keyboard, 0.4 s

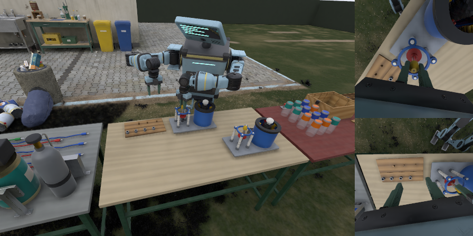R -140 561 1051, 0 100 -1, 89 1 45, 60. L 69 651 1023, 0 100 0, 68 0 -74, 23. Base. Camera 833, 3 59 80, 100 -4 0

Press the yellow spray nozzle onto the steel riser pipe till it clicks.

L> f11 x23
